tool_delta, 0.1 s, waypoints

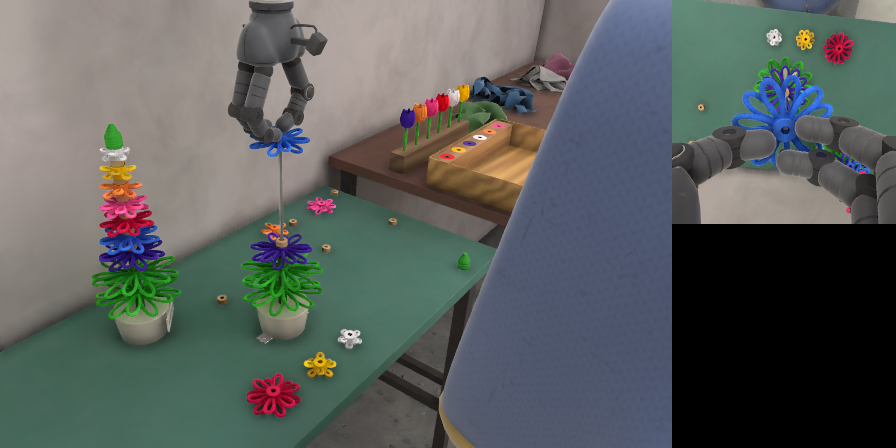R -81 316 834, 1 100 -1, -58 0 -81, 7, tips 0 -18 159, 15 18 161, -15 5 157. Camera 674, 1 49 87, 100 -3 0

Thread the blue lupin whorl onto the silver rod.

R499499547495485497493t500504497i500490495m500501500
